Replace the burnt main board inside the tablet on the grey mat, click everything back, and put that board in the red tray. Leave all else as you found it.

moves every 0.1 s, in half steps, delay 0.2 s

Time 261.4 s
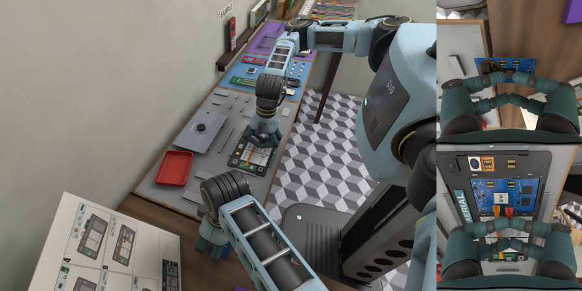C547 R527640385496600492591500458000t519493609i519507609m481506608r481494608e565578456 L488634306487599505458499409007t519512609i519488609m481494607r481506607e536571240

hold
R500504502500502500500
R500510502
R500512502
R502514502
R502512500
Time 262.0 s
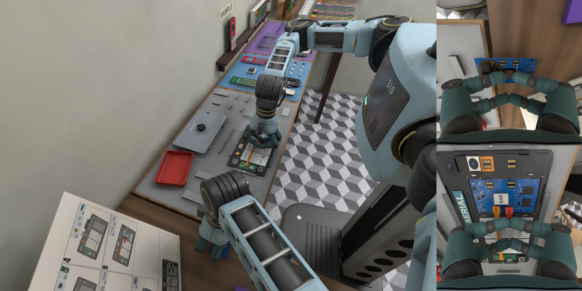C547 R526641385496600492591500457000t519493609i519507609m481506608r481494608e565579456 L488634306487599505458499409007t519512609i519488609m481494607r481506607e536571240

R502514500
R502514502
hold
hold
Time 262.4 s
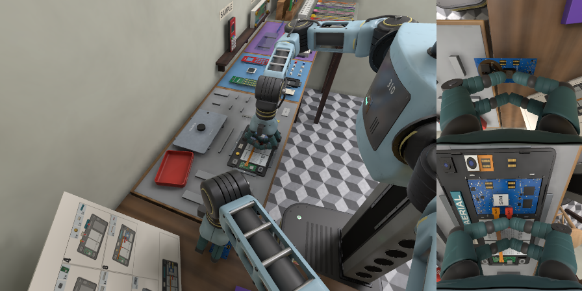C547 R526642385496600493590500457000t519493608i519507608m481506608r481494608e565579456 L488634306487599505458499409007t519512609i519488609m481494607r481506607e536571240

R502504500
R502500500t500503499i500495498m500496497r500504497
Rt500501499i500498499m500499499r500501499
R502500500t500499500i500501500m500501500r500499500
Rt500496500i500503500m500503500r500497500
Rt500494500i500506500m500505500r500495500
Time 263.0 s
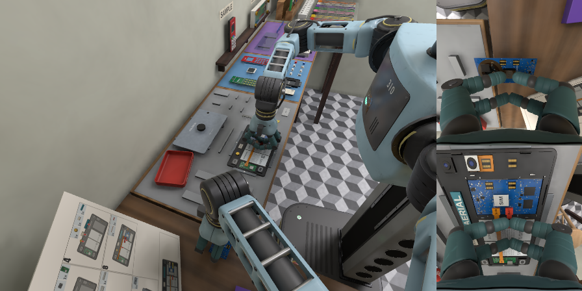C547 R526642385497600493590500457000t519493608i519507608m481506608r481494608e565579456 L488634306487599505458499409007t519512609i519488609m481494607r481506607e536571240

Rt500495501i500507501m500506500r500494500
Rt500496501i500504501m500505500
Ri500502501r500496501
hold
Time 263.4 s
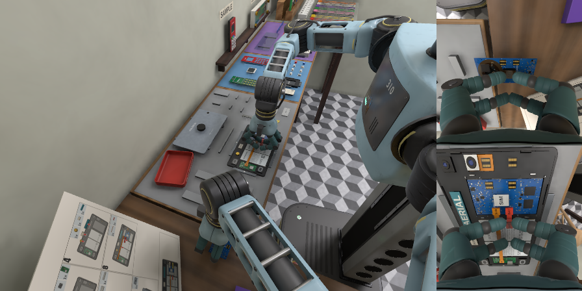C547 R526642385496600493591500457009t519487608i519513608m481511609r481489608e565579456 L488634306487599505458499409007t519512609i519488609m481494607r481506607e536571240

hold
R502490502m500501500
R504482503t500501500i500499500m500499500r500501500
R508470510i500498499m500498499r500503499
R515462519500502500500t500503498i500495497m500495497r500505497
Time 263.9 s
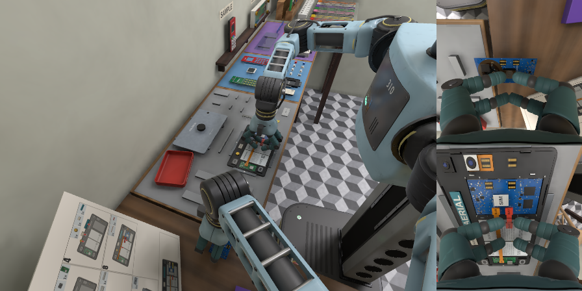C547 R526641385496600493590500457012t519486609i519514609m481514609r481486609e565579456 L488634306487599505458499409007t519512609i519488609m481494607r481506607e536571240

R529460540500504500500t500501500i500499500m500499500r500501500e534472537
R544464561500504500500t500502499i500498499m500498499r500502499
R558474584500506500500t500500501i500500501m500500501r500500501
R568486596t500501500i500498500m500498500r500503499
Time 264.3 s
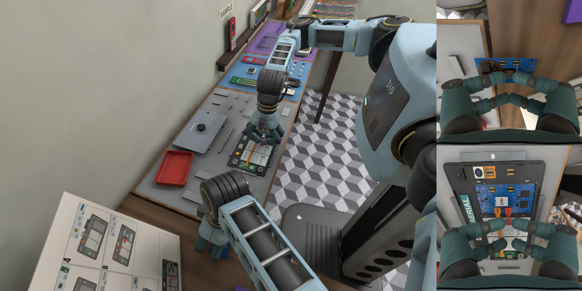C547 R529636388496600493590500456007t519488608i519511607m481511607r481489608e569575461 L488634306487599505458500409007t519512609i519488609m481494607r481506607e536571240

R569500598500506500500t500500501i500500501m500500501r500500501
R566512592t500502499i500498499m500498499r500503499
R552526573500504498500t500500501i500501501m500501501r500498501
R537532552500504498500
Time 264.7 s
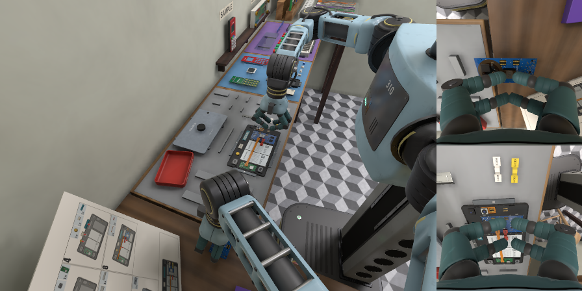C547 R538633403495600492589501454005t519489608i519510608m481510608r481490608e586573471 L488634307487599505458500409007t519512609i519488609m481494607r481506607e536571239

R523526529
Ri500501501m500501501r500499501
R505506505
hold
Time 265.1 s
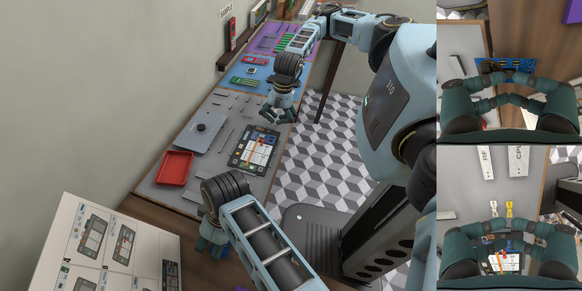C547 R544638411495600492588500452005t519489609i519511608m481511608r481489608e595574474 L488634307487599505458499409007t519512609i519488609m481494607r481506607e536571240

hold
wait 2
R502510498
R502518498
R502524498
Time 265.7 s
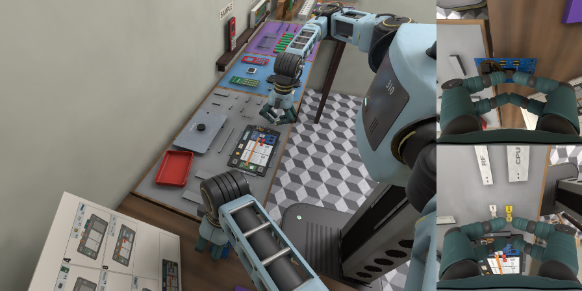C547 R544638411496600492588500452006t519489609i519511609m481511609r481489609e595574474 L488634307487599505458499409007t519512609i519488609m481494607r481506607e536571240

R502520498
R502516498
R502510500
R502506500
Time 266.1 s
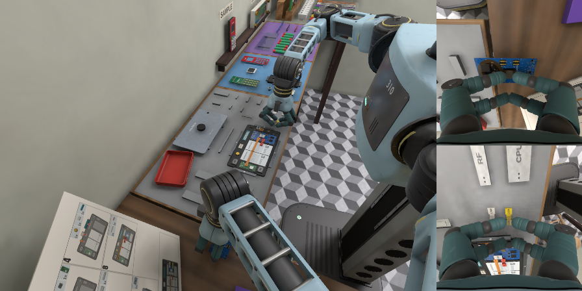C547 R544642411496600492588500452006t519489609i519511609m481511609r481489609e594576474 L488634307487599505458499409007t519512609i519488609m481494607r481506607e536571240

hold
hold
Rt500505500i500495500m500495500r500505500
hold
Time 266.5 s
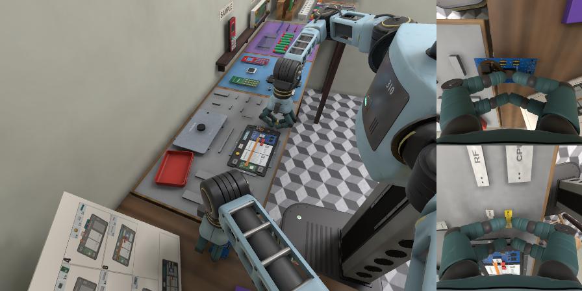C547 R544643411496600492588500452006t519489609i519511609m481511609r481489609e594576474 L488634307487599505458499409007t519512609i519488609m481494607r481506607e536571240

Rt500505500i500495500m500495500r500505500
Rt500500499i500499499m500500499r500500499
Rt500502498i500497497m500498498r500502498
Rt500504496i500494495m500496496r500504496
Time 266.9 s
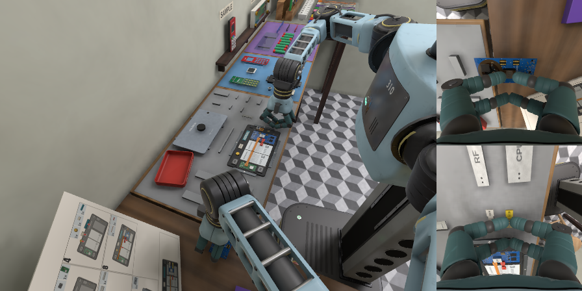C547 R544643411496600492588500452000t519492610i519508610m481507609r481493609e594576474 L488634306487599505458499409007t519512609i519488609m481494607r481506607e536571240

Rm500495496r500505496
Rt500505497i500493495m500495497r500505497
hold
hold
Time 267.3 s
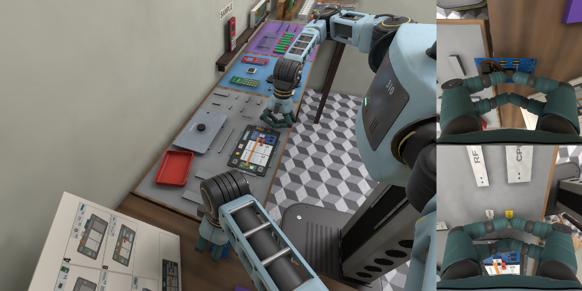C547 R544643411496600492588500452000t519492609i519508609m481506607r481494607e594576474 L488634307487599505458499409007t519512609i519488609m481494607r481506607e536571240

R500492500
R500484498500498500500
R494472489
R482464474500496500500
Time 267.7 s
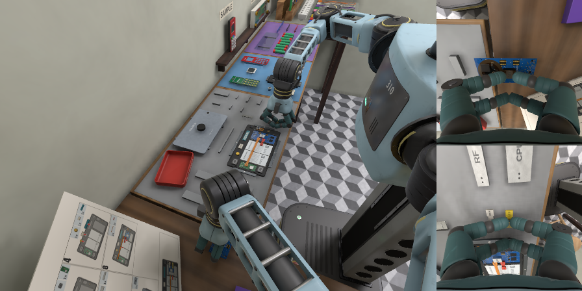C547 R544642411496600492588500452000t519492609i519508609m481506608r481494608e594576474 L488634307487599505458499409007t519512609i519488609m481494607r481506607e536571240

R464466453500494500500
R450474432500492500500e409498465
R446490429e406500458
R455506437500494500500
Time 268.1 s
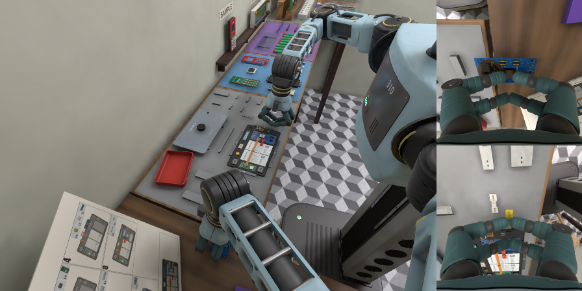C547 R540637405496600492589500455000t519492609i519508609m481506608r481494608e586575471 L488634307487599505458499409007t519512609i519488609m481494607r481506607e536571240

R471514458
R488516479
R497512493
R502510500
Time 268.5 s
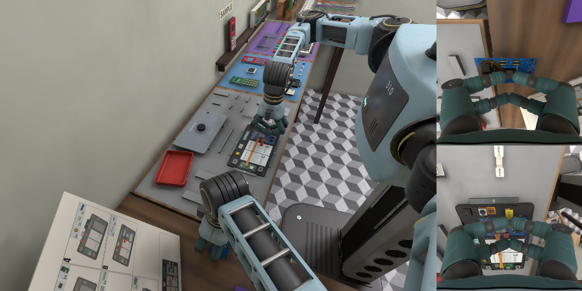C547 R534638397497600493590500457000t519492609i519508609m481506608r481494608e576576466 L488634306487599505458499409007t519512609i519488609m481494607r481506607e536571240

hold
R502502500500500502500
hold
hold
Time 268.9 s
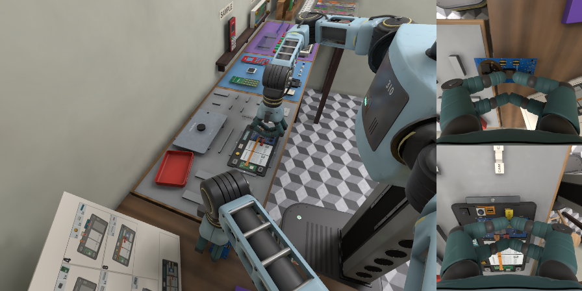C547 R533640397497600492590500457000t519492609i519508609m481506608r481494608e576576465 L488634306487599505458499409007t519512609i519488609m481494607r481506607e536571240

R502500500
hold
R500502500
R500506502500498500500
R498510502
R500514502
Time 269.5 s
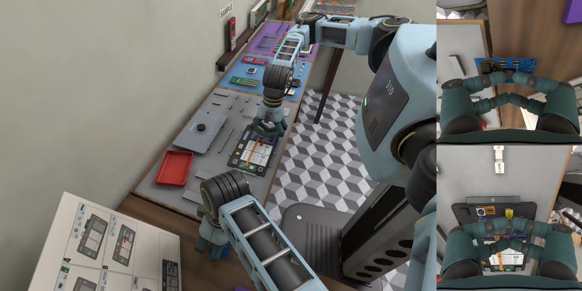C547 R533640397496600492590500457000t519492609i519508609m481506608r481494608e576577465 L488634306487599505458499409007t519512609i519488609m481494607r481506607e536571240

R500514502
R502514500
R502514500
hold
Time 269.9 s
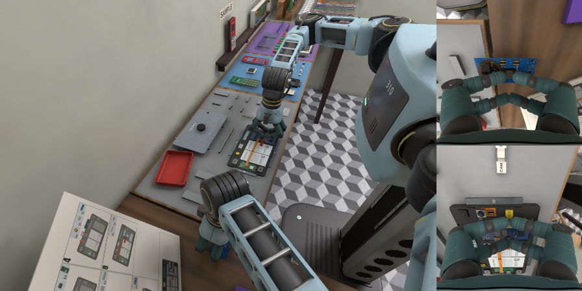C547 R533641397496600492591500458000t519492609i519508609m481506608r481494608e576577465 L488634306487599505458499409007t519512609i519488609m481494607r481506607e536571240

hold
hold
R502504500t500503499i500494497m500497497r500504497
R502498500t500501500i500497500m500499499r500502499
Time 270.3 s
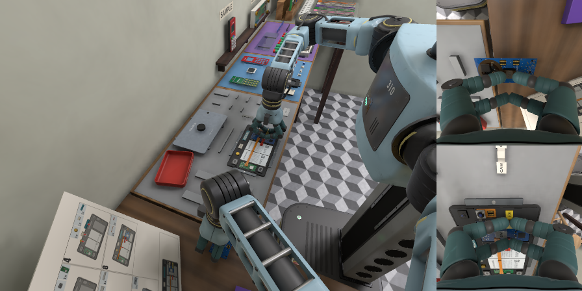C547 R533642397496600493591500458000t519493608i519508607m481506608r481494608e575577465 L488634306487599505458499409007t519512609i519488609m481494607r481506607e536571240

Ri500499500m500499500r500501500
R502498500t500499500i500501500m500501500r500499500
Rt500497500i500504500m500503500r500497500
Rt500494500i500506500m500505500r500495500
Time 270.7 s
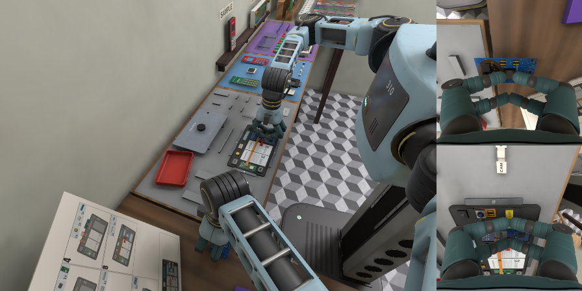C547 R533642397496600493591500458000t519493608i519508608m481507608r481493608e576577465 L488634306487599505458499409007t519512609i519488609m481494607r481506607e536571240

Rt500494501i500506501m500506500r500494500
Ri500503501
Rm500503501
Ri500501501m500502501r500498501
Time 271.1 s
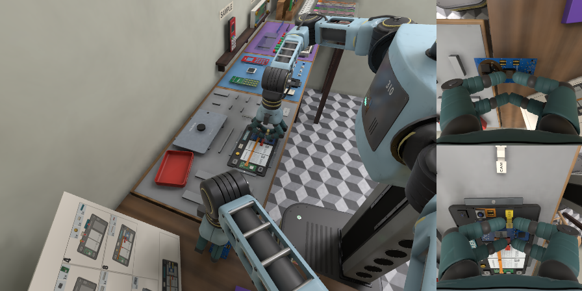C547 R533642397496600492591500458011t519487609i519514608m481512608r481488608e576577465 L488634306487599505458499409007t519512609i519488609m481494607r481506607e536571240

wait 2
R502492500
R504482503t500501500i500499500m500499500r500501500
R508468514t500501499i500497498m500497498r500503498
R513462531500502500500t500503498i500495497m500495497r500505497
R523466561500504500500t500501500i500499500m500499500r500501500
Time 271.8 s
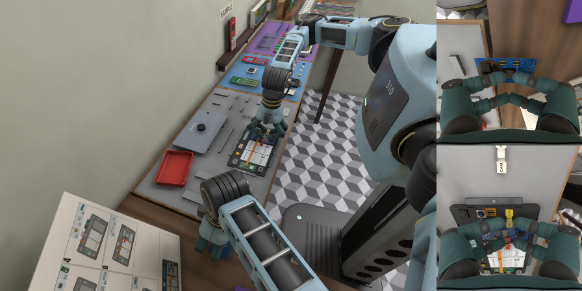C547 R533640397496600492591500458011t519486609i519514609m481514609r481487609e576576466 L488634306487599505458499409007t519512609i519488609m481494607r481506607e536571240

R531478587500506500500t500502499i500498499m500498499r500502499
R532500589500506500500t500499501i500501501m500500501r500500501
R529518575t500501499i500498499m500498499r500502499
R520522546t500500501i500500501m500500501r500500501
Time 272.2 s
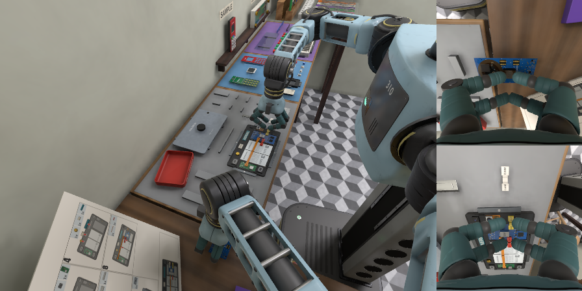C547 R536635406496600492590500456006t519488608i519511607m481511608r481489608e588574472 L488634306487599505458500409007t519512609i519488609m481494607r481506607e536571240

R510514522500502498500t500501499i500498499m500498499r500502499
Rt500503499i500496498m500496498r500504498
Rt500499501i500501501m500501501r500499501
R502500500t500500502i500502502
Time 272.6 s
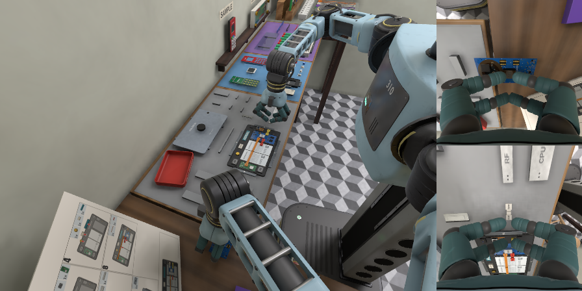C547 R539638414496600492589500454005t519489608i519510607m481510608r481491608e593574474 L488634307487599505458499409007t519512609i519488609m481494607r481506607e536571240

hold
hold
R502508500m500501501
R502518498
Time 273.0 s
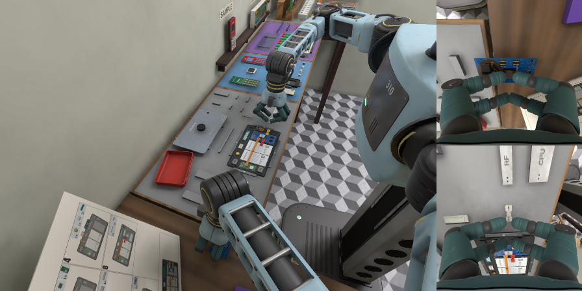C547 R539638414496600492589500454006t519489609i519511609m481511608r481490608e593574474 L488634307487599505458499409007t519512609i519488609m481494607r481506607e536571240

R502522498
R500522498
R500516500
R502512500
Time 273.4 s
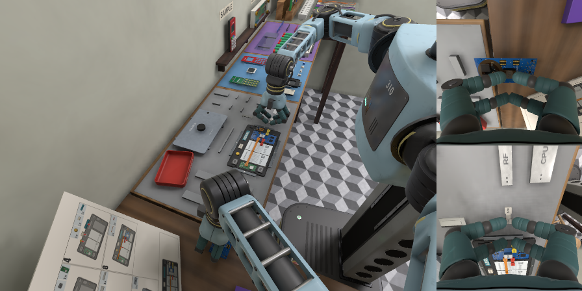C547 R539641414497600492589500454006t519489609i519511609m481511609r481489609e593575473 L488634307487599505458499409007t519512609i519488609m481494607r481506607e536571240

hold
hold
hold
Rt500505500i500495500m500495500r500504500
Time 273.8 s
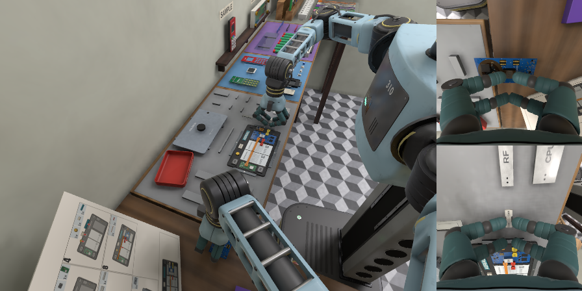C547 R539643414496600492589500454006t519489609i519511609m481511609r481489609e593576473 L488634307487599505458499409007t519512609i519488609m481494607r481506607e536571240

hold
Rt500505500m500495500r500505500
Rt500500499i500500499m500500499r500501500
Rt500502498i500497498m500498498r500501499
Rt500502497i500496496m500497496r500502497
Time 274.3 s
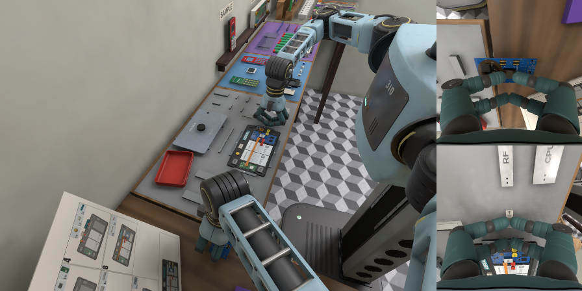C547 R539643414496600492589500454000t519493610i519509610m481507609r481493609e593576473 L488634306487599505458499409007t519512609i519488609m481494607r481506607e536571240

Rm500497497
Rt500503499i500496498m500496498r500503498
Rt500503499i500495498m500496498r500503498
Rt500503498i500495497r500504498
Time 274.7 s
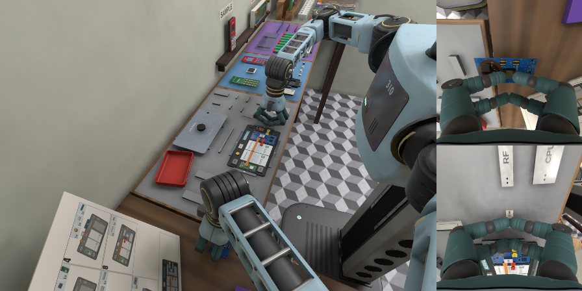C547 R539643414496600492589500454000t519493608i519508608m481506608r481493607e593576473 L488634307487599505458499409007t519512609i519488609m481494607r481506607e536571240

Rt500502499i500497498m500498499r500502499
Rm500499500r500501500
Rm500499499
R502496500
R502490498
R497478493
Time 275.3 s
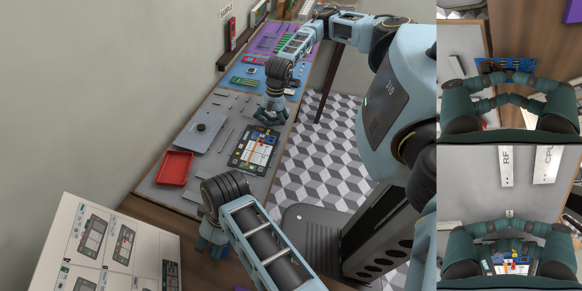C547 R539643414496600492589500454000t519494609i519508609m481506608r481493608e593576473 L488634307487599505458499409007t519512609i519488609m481494607r481506607e536571240

R487466483500498502500
R470462462500496502500e448486482
R452468440500494500500
R442482428500494500500
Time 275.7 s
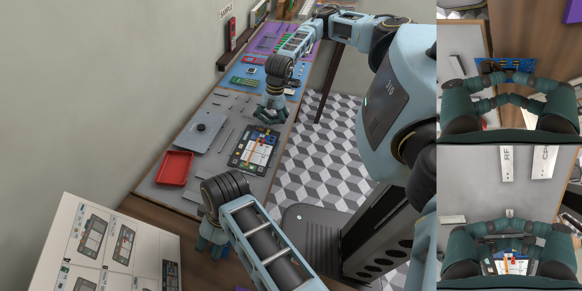C547 R537639412496600492589500455000t519494609i519508609m481506608r481493608e590575473 L488634307487599505458499409007t519512609i519488609m481494607r481506607e536571240

R444500431500494500500
R459510446m500498499r500502499
R479516470m500497498r500503498
R492514486t500503498i500496497m500496498
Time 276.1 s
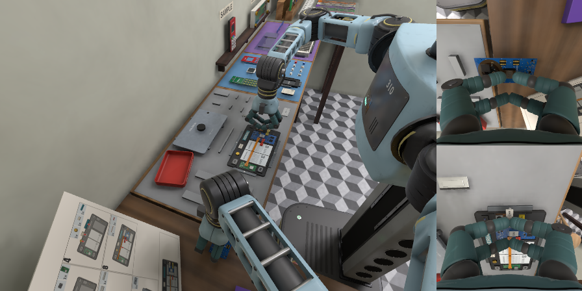C547 R528637401497600492591500458000t519494609i519508609m481506608r481493608e577575466 L488635306487599505458499409007t519512609i519488609m481494607r481506607e536571240

R500512498t500502499i500497499m500498499r500502499
hold
R502504500i500497498
hold
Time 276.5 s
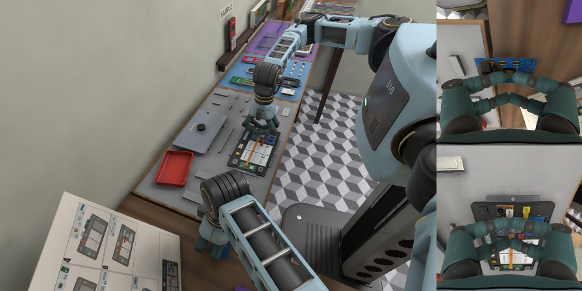C547 R527639400497600492591500458000t519494609i519508609m481506608r481493608e575576465 L488634306487599505458499409007t519512609i519488609m481494607r481506607e536571240

hold
hold
R502504502
R500508502500502500500
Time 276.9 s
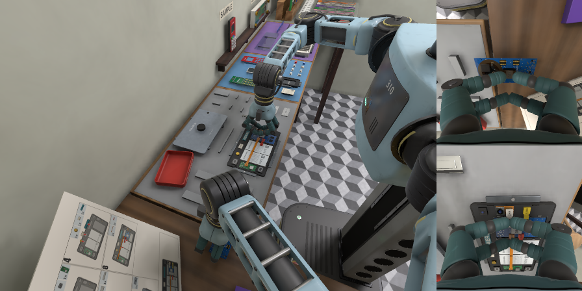C547 R527640400496600492591500458000t519494609i519508609m481506608r481493608e575576465 L488634306487599505458499409007t519512609i519488609m481494607r481506607e536571240

R500512502
R500514500
R502514500
R502514500
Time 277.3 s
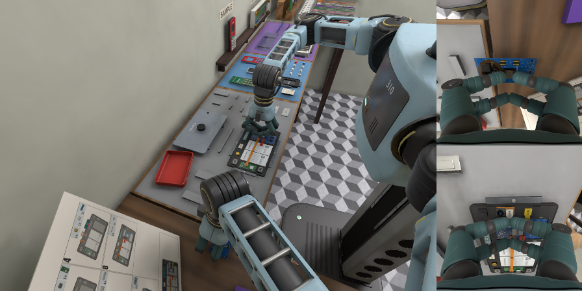C547 R527641400497600492590500457000t519494609i519508609m481506608r481493608e575577465 L488634306487599505458499409007t519512609i519488609m481494607r481506607e536571240

Rt500502499i500496498m500497498r500503498
R502512500t500503499i500495498m500496498r500504498
Rm500496497r500504497
Ri500494498m500495497r500505497
Rt500504498m500495496r500505496
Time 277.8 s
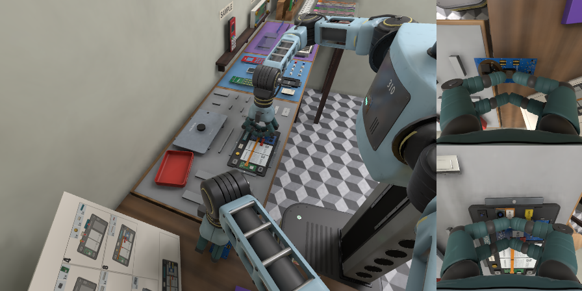C547 R527642400496600493590500457000t519494608i519508608m481506608r481494608e575577464 L488634306487599505458499409007t519512609i519488609m481494607r481506607e536571240

hold
R502508500
R502502500t500504499r500505497
R502498500t500502500i500497499m500497499r500502499
Rt500500499i500500499m500500501r500500501
Rt500497500i500502500m500502500r500498500
Rt500495499i500504499m500504499r500496499
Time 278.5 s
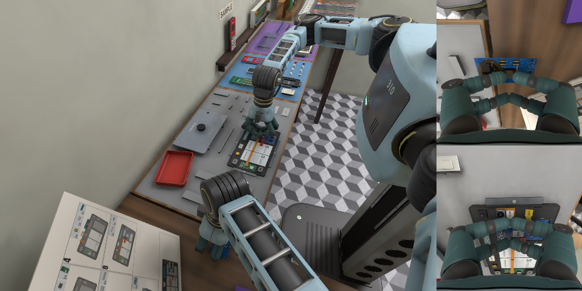C547 R527642400497600493590500457000t519494608i519508608m481506609r481493609e575577464 L488634306487599505458499409007t519512609i519488609m481494607r481506607e536571240

Rt500493500i500505500m500507499r500494499
Rt500495501i500504501m500506500r500494500
hold
Rt500498502
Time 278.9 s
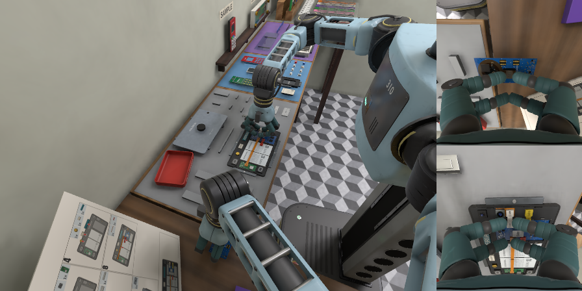C547 R527642400496600492590500457009t519488608i519513608m481512608r481488608e575577465 L488634306487599505458499409007t519512609i519488609m481494607r481506607e536571240

Ri500501501
Rt500498501m500501500
Rt500498501
Rt500497501
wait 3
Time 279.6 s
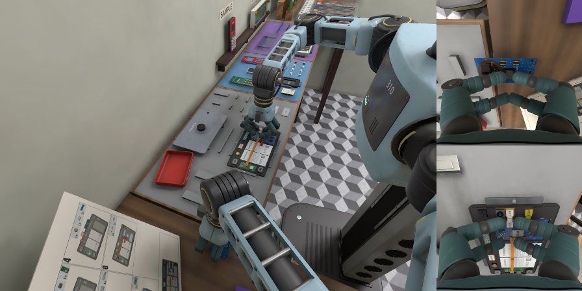C547 R527641400496600492590500457013t519485609i519514609m481514609r481486609e575577465 L488634306487599505458499409007t519512609i519488609m481494607r481506607e536571240

hold
R502494500t500499501
R502484502t500492501i500507500m500507500r500493500
R498470510495500503500t500486502i500512501m500512501r500488501
R494460521491500504500t500490501
R483458548486498508500t500496500
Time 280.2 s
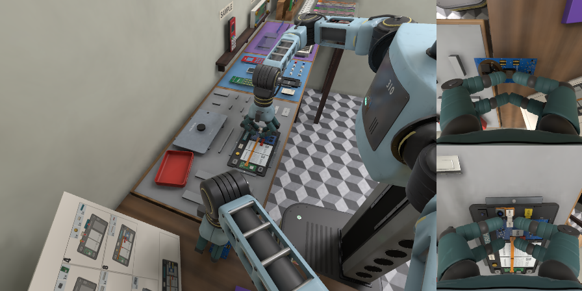C547 R527640400496600492590500457020t519481610i519517609m481517609r481483609e575576465 L488634306487599505458499409007t519512609i519488609m481494607r481506607e536571240

R472464574484498507500
R462480595482498509500
R459498602480498508500
R465516587482500509500
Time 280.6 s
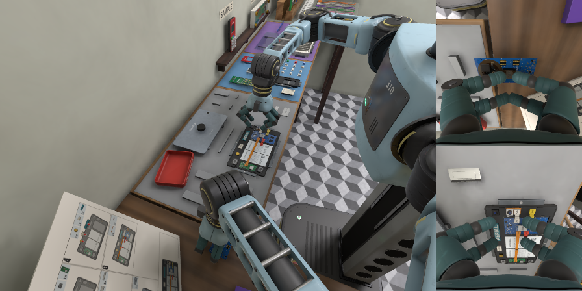C547 R524634407493599485591500458035t519474610i519525610m481525610r481475609e583574470 L488634306487599505458500409007t519512609i519488609m481494607r481506607e536571240

R473526566484500509500
R484522540
R494514519
hold
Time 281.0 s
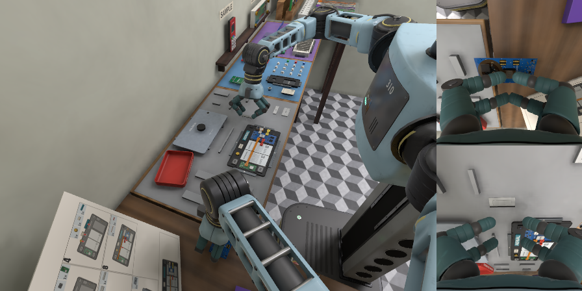C547 R518636420489596475591500458035t519474610i519526610m481525610r481475609e590576472 L488634307487599505458499409007t519512609i519488609m481494607r481506607e536571240

hold
hold
hold
hold
